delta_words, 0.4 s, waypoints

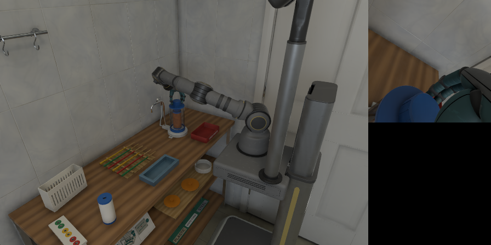R -52 575 1302, 0 100 0, 86 0 51, 48, tips 13 7 104, 17 67 105, 3 67 105. Base. Camera 783, -1 48 88, 100 2 0

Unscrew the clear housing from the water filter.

R down 1 ccw 6 close 4t500499500i501499500m500492500 B500500500
